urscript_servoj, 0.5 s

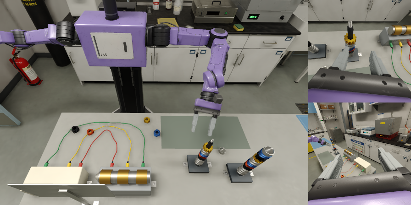R joints 143 107 73 89 -5 -90 147, 434 -500 1260, 65 76 -7, 76 -64 9, 94. L joints 111 95 69 115 68 49 -3, 551 407 1005, 73 -19 -66, -25 -97 0, 54. Torso joints 733. Base. Camera 877 216 1562, -64 0 -76, -1 100 1
servoj([2.4893, 1.8636, 1.2763, 1.5549, -0.0848, -1.5687, 2.5658]) # right
rq_move(0) # right
servoj([1.9335, 1.6552, 1.2071, 2.0139, 1.1943, 0.8537, -0.0570]) # left
rq_move(107) # left
set_torso([0.733])
set_base([0.000, 0.000, 0.0000])

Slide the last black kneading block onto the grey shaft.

servoj([2.4890, 1.8624, 1.2750, 1.5537, -0.0853, -1.5674, 2.5645]) # right
servoj([1.9220, 1.6610, 1.1499, 2.3181, 1.0868, 0.8255, 0.0436]) # left
set_base([0.000, 0.000, -0.0006])
